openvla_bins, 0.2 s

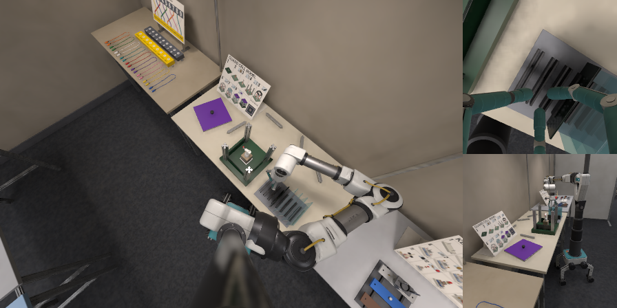R 253 168 995, 6 40 91, 69 64 -33, 21, tips 0 -17 199, 15 9 200, -15 8 199. Base. Head 24 69. Camera 1995, 0 -36 -93

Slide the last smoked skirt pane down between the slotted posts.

149 158 125 122 133 127 32 128 128 128 128 128 128 128 128 128 128 128 128 128 128
